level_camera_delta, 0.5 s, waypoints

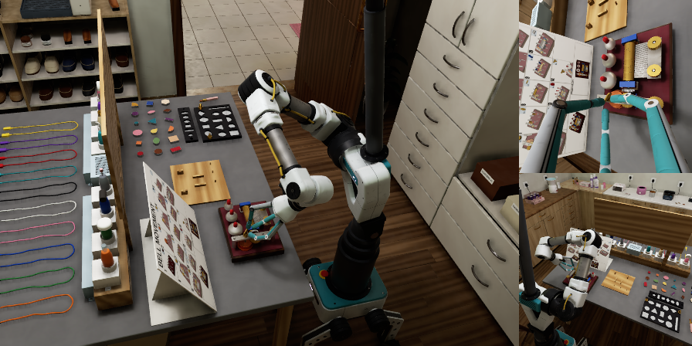R 36 1109 964, -60 79 16, 75 62 -23, 16, tips 0 -8 197, 16 9 200, -16 9 200. Base. Camera 1228, 4 67 74, 100 -6 0

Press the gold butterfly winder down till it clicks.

R487496504476511427506t500490503i500500500m500500500 B500500500
